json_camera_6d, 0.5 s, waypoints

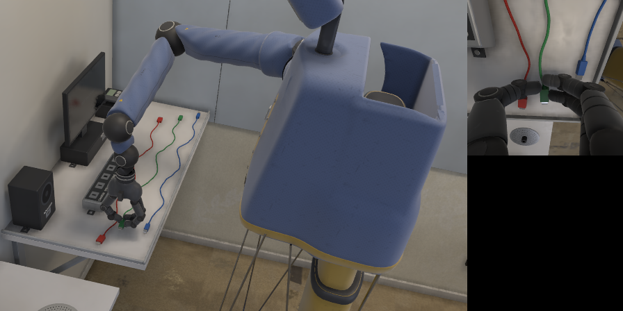R -366 221 1803, -14 84 53, 98 20 -7, 5, tips 0 -17 159, 15 3 159, -15 16 160. Base. Camera 1289, 13 -81 -57
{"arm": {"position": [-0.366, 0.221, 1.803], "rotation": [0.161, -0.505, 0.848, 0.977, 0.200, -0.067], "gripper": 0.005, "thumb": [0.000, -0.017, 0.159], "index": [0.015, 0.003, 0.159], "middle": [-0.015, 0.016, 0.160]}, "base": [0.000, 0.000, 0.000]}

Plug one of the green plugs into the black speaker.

{"arm": {"position": [-0.393, 0.202, 1.786], "rotation": [0.475, -0.353, 0.806, 0.852, 0.415, -0.320], "gripper": 0.000, "thumb": [0.000, 0.002, 0.147], "index": [0.015, -0.010, 0.151], "middle": [-0.015, -0.001, 0.151]}, "base": [0.000, 0.000, 0.000]}
